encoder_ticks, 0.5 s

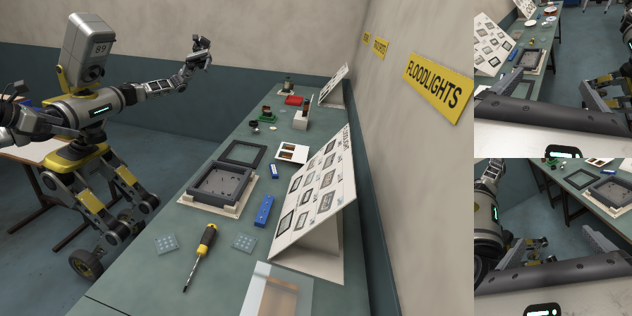R joints 88 107 -51 123 -25 78 -40, 265 -267 248, 26 81 -53, 95 -32 -4, 110. L joints 89 67 -38 85 -46 96 -54, 403 285 329, 21 -86 -47, -95 -7 -30, 110. Torso joints 239. Base. Camera 985 -738 566, -29 81 -50, 93 35 4
3050,3266,1466,3446,1760,2936,1588,110,3057,2809,1621,3019,1528,3138,1439,110,239,0,0,2048

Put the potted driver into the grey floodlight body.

3049,3265,1466,3445,1759,2935,1588,110,3057,2808,1621,3017,1527,3138,1438,110,239,91,0,2038
